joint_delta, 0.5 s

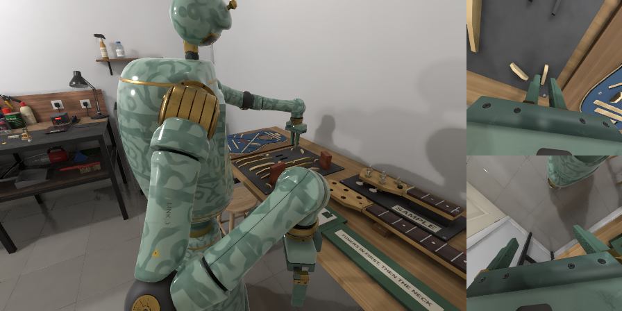R joints -16 39 18 142 155 165 138, 242 -361 86, -1 1 -100, 18 98 1, 110. L joints 65 46 -63 55 101 -98 67, 547 449 40, 0 0 -100, -52 86 0, 18. Torso joints 382. Base. Camera 101 -662 511, 7 90 -42, 99 -10 -4

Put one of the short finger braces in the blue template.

L486485501473483528476500 B500500500
